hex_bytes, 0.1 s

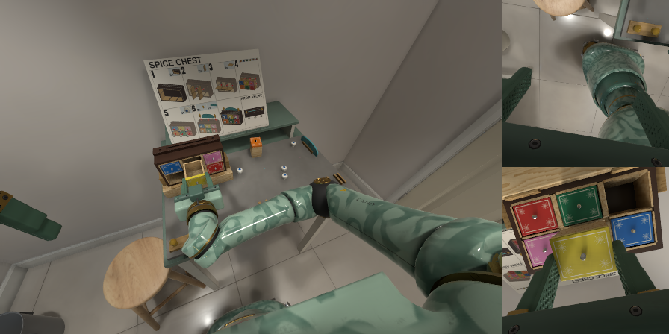R -161 395 303, -35 21 91, -94 0 -35, 55. L -327 221 69, 0 100 0, 96 0 27, 110. Base. Head -16 48. Camera 1346, 0 74 67, 100 0 0

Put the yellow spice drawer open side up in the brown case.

7F380480C800800800973800800800800800800000800800800800800
